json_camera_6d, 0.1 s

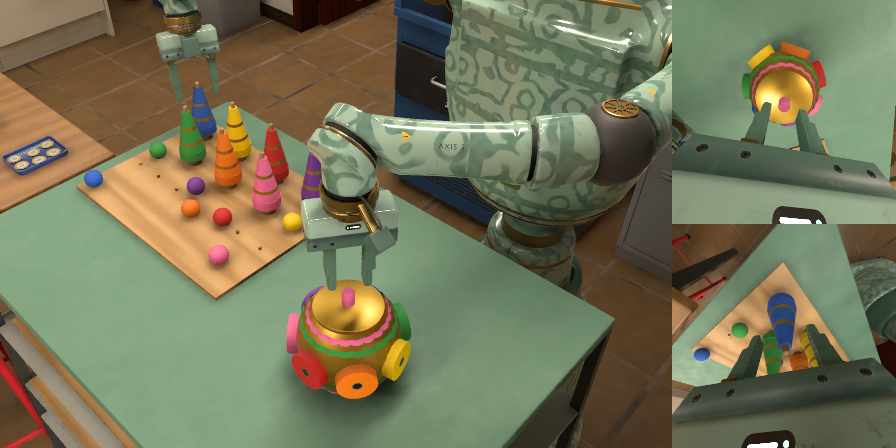R -276 -265 1419, 11 88 45, 94 -24 25, 62. L 17 68 922, 1 76 66, -98 12 -13, 36. Base. Camera 1700, -2 -76 -65
{"right": {"position": [-0.276, -0.265, 1.419], "rotation": [-0.329, -0.400, 0.855, 0.938, -0.240, 0.249], "gripper": 0.062}, "left": {"position": [0.017, 0.068, 0.922], "rotation": [0.177, 0.643, -0.745, -0.984, 0.123, -0.127], "gripper": 0.036}, "base": [0.000, 0.000, 0.000]}

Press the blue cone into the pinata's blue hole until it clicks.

{"right": {"position": [-0.277, -0.247, 1.436], "rotation": [-0.329, -0.400, 0.855, 0.938, -0.239, 0.249], "gripper": 0.059}, "left": {"position": [0.017, 0.087, 0.939], "rotation": [0.177, 0.644, -0.744, -0.984, 0.123, -0.127], "gripper": 0.036}, "base": [0.000, 0.000, 0.000]}
